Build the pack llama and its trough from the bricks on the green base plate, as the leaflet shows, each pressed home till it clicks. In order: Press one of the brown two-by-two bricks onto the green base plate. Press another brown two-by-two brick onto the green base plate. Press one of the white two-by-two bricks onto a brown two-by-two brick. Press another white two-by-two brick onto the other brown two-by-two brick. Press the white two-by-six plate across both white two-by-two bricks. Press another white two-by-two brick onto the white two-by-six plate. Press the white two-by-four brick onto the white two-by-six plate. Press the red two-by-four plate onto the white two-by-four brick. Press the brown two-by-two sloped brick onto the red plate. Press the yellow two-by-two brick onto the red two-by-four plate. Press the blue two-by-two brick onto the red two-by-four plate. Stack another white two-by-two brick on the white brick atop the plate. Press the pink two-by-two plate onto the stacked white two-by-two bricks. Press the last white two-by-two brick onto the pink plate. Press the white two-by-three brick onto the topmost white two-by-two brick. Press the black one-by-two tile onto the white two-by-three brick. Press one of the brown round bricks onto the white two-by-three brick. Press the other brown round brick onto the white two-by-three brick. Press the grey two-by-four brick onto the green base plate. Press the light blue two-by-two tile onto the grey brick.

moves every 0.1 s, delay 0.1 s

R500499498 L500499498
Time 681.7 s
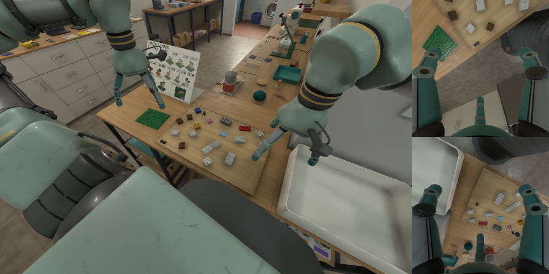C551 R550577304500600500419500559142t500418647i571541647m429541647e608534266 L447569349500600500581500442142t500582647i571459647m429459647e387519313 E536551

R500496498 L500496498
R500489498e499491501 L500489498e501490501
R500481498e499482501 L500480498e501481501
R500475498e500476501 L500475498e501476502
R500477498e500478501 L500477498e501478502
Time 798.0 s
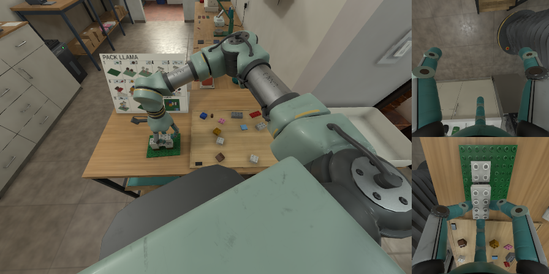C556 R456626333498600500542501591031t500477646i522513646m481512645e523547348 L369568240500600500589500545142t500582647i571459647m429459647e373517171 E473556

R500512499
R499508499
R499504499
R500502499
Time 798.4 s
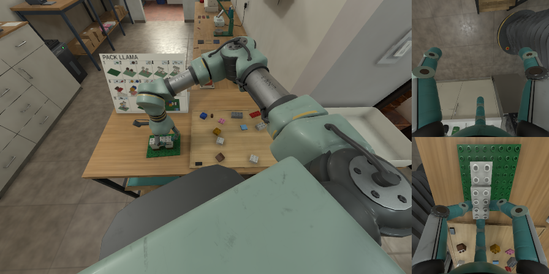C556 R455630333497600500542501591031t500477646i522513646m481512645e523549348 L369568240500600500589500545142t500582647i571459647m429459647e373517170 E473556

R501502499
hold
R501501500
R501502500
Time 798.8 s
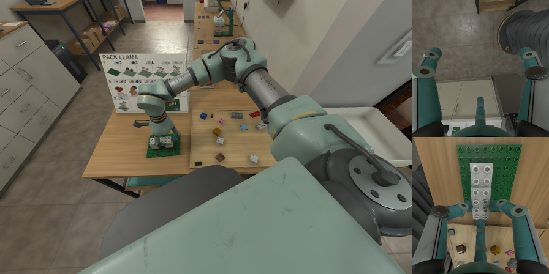C556 R455630333497600500542501591031t500477646i521513646m481512645e523550348 L369568240500600500589500545142t500582647i571459647m429459647e373517171 E473556

R501504500
R501506499t501514494i482487490m516492493
hold
R501504499
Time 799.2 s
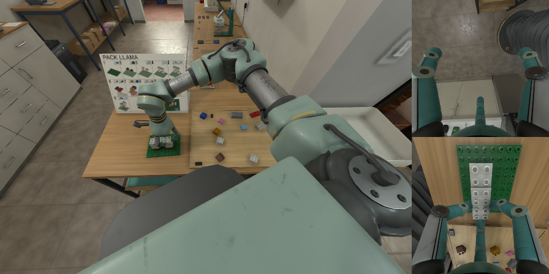C556 R455631334497600500542501591031t500477646i521513645m481512645e522551348 L369568241500600500589500545142t500582647i571459647m429459647e373517171 E473556

R501503499500500500500
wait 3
Rt500507497i491493496m508496497
R501502500t500501500i499500500m501500500
R501501500t500498500i501501500m499501500
R501498500t500497500i502501500m498501500
R501489499500500499500t500496500i503501500m497502500
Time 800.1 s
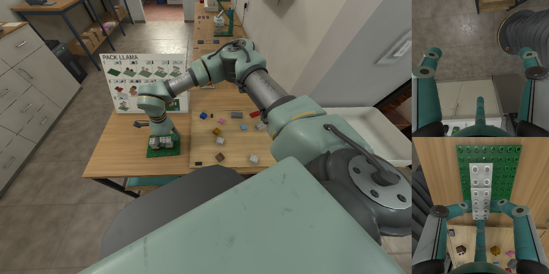C556 R455631334497600500542501591035t500475646i522514646m480513646e522551348 L369568241500600500589500545142t500582647i571459647m429459647e373517171 E473556

R499478499500500498500t500496500i504501500m497502500
R493475499i502501500
R488479499500500498500t500498500m497501500
R488488499t500498500i501500500m497501500
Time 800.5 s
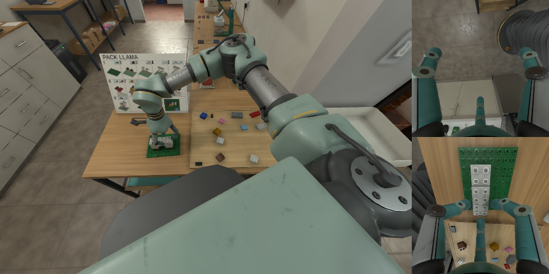C556 R453626333499600500542501591042t500471646i526515646m476515646e520547347 L369567240500600500589500545142t500582647i571459647m429459647e373517170 E473556

Ri501500501m497501501
hold
hold
hold
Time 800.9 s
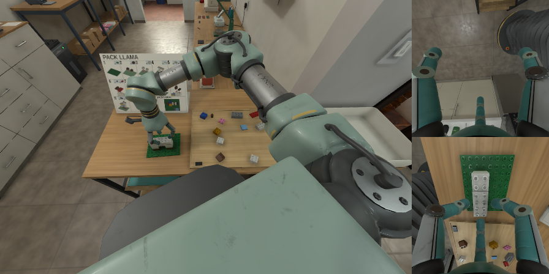C556 R451624333500600500542500591046t500469646i527516647m474516647e518546347 L369568241500600500589500545142t500582647i571459647m429459647e373517171 E473556

hold
hold
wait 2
Rt500504501i496497500m505497500
R501500500
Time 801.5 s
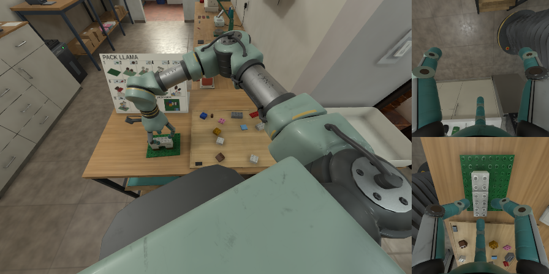C556 R451624333500600500542500591045t500470646i526515647m474515647e518546347 L369568240500600500589500545142t500582647i571459647m429459647e373517171 E473556

Rt500504500i495497500
Rt500506500i495497500m505497500
R501500499t500506500i495497500m505497500
R501500499t500505500i495497500m505497500
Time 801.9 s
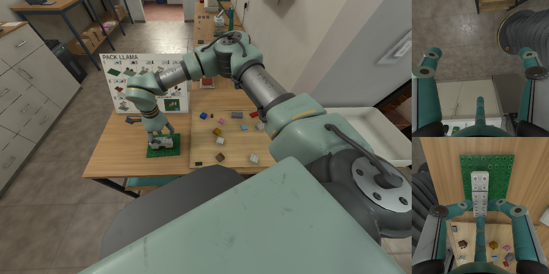C556 R451625333500600500542500591031t500477647i520512647m480512647e518546347 L369568240500600500589500545142t500582647i571459647m429459647e373517170 E473556

R501501499t500506500i495497500m505497500
Rt500506500i495497500m505497500
Rt500506500i495497500m505497500
R502500500t500506500i495497500m505497500
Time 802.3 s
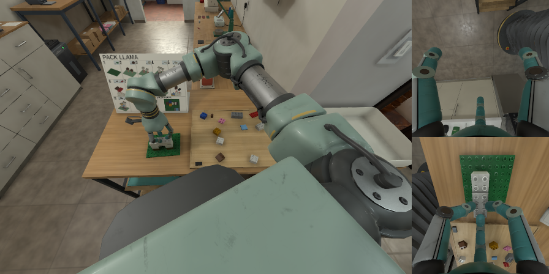C556 R451625333500600500542500591018t500484647i515508647m486509647e518546347 L369568240500600500589500545142t500582647i571459647m429459647e373517170 E473556

Rt500506500i495497500m505497500
R502500500t500506500i495497500m505497500
R501500499t500506500i495497500m505497500
R501500499t500506499i495497499m505497499
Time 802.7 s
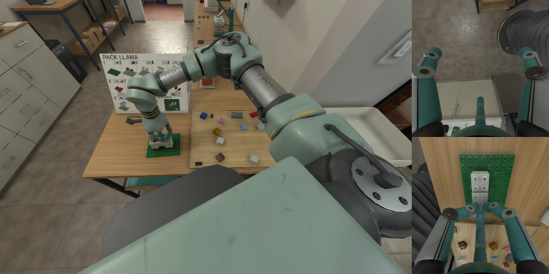C556 R451626333500600500542500591004t500491647i509505647m491505647e518547347 L369568240500600500589500545142t500582647i571459647m429459647e373517170 E473556

R501500499t500505499i494497499m505497499
R501501500t500503498i495497497m505497497
R501507500t500504498i494497497m506496497
R502514499
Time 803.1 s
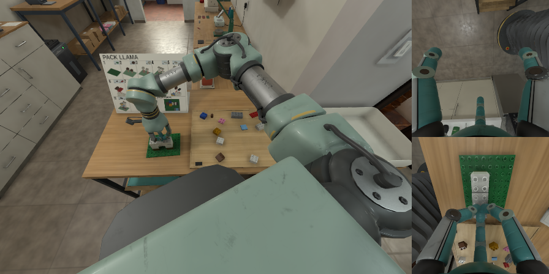C556 R451626334500600500542500591000t500493647i507504647m493504647e518547347 L369568240500600500589500545142t500582647i571459647m429459647e373517171 E473556

R502520499
R502524499t500509496i490494494m510494494
R503522499t500513493i484490489m516491489
R503520500t500513493i484489489m517490488
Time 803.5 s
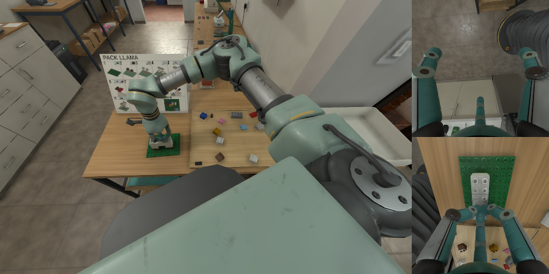C556 R450628334498600500542500591000t500495645i505505645m494505647e517548348 L369568241500600500589500545142t500582647i571459647m429459647e372517172 E473556

R504513501
R504504501
R504497501i485489490
R504491501
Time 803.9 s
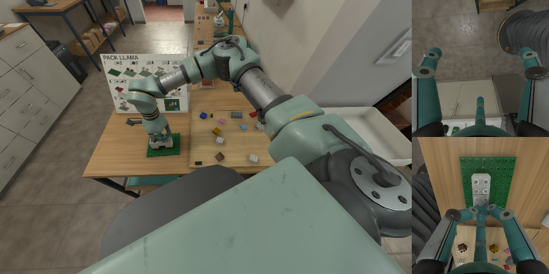C556 R450627334499600500542501591000t500495645i505505645m494504646e517548348 L369568241500600500589500545142t500582647i571459647m429459647e373517172 E473556

R504490500
hold
hold
hold
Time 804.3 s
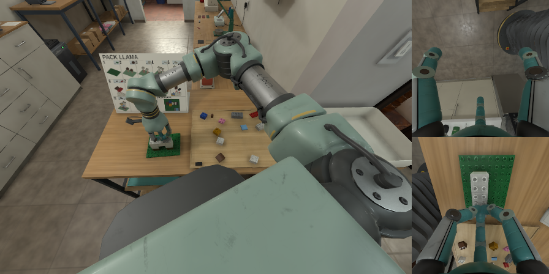C556 R451625333500600500542500591000t500495646i505504646m494504646e518546346 L369567240500600500589500545142t500582647i571459647m429459647e373517170 E473556

hold
hold
hold
Rt500510495i487491492m514492491
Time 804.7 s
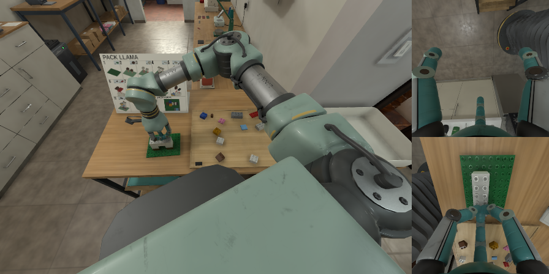C556 R451625333500600500542500591000t500495646i505504646m494504646e518546347 L369568241500600500589500545142t500582647i571459647m429459647e373517171 E473556

Rt500505497i491494495m510494494
Rt500483506i509505504m492505504
Rt500457508i534520508m466520508
Rt500435504i556533504m444533504
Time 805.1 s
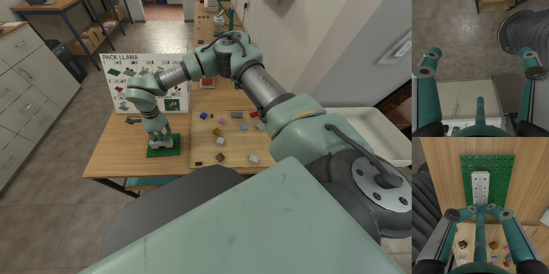C556 R451625333500600500542500591006t500487649i508505648m492505648e518546347 L369567240500600500589500545142t500582647i571459647m429459647e373517170 E473556

R501499500t500441496i552530499m448530499
Rt500466494i534519495m466519495
Rt500482494i520511493m480511493
hold
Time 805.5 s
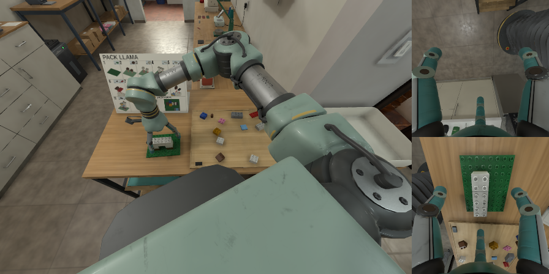C556 R451625333500600500542500591133t500423649i563537650m437537651e518546347 L369568240500600500589500545142t500582647i571459647m429459647e373517170 E473556

Ri506503497m494503497
Rt500498499
R502496499t500510499i494496499m507496499
R502490499t500513500i490494500m510494500
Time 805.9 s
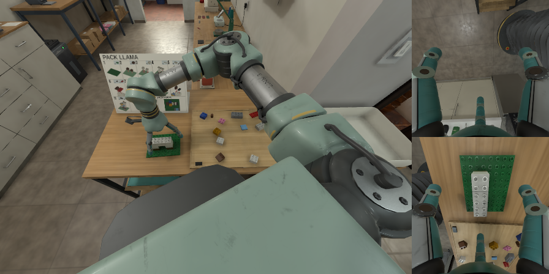C556 R451625333500600500542500591142t500419647i569540647m431540647e518546347 L369568240500600500589500545142t500582647i571459647m429459647e373517171 E473556

R508485502500503500500t500512500i491494500
R519482507500508500500t500509500i491494500m509495499
R536486515500517500500t500507500i491495500m509495500
R553493522500527500500i491495500m509495500
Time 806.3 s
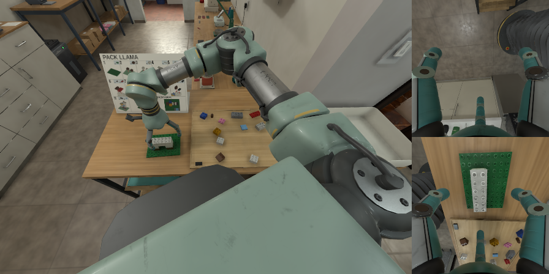C556 R455621335500600500548500588115t500434647i557532647m443533647e522543348 L369568240500600500589500545142t500582647i571459647m429459647e374517171 E473556

R566501528500535500500t500505500i491495500m510494500
R573507530500540500500t500506500i491495500m509495500
R576509531500542500500t500507500i490495500m509495500
R577510531500542500500t500508500i490495500m510494500
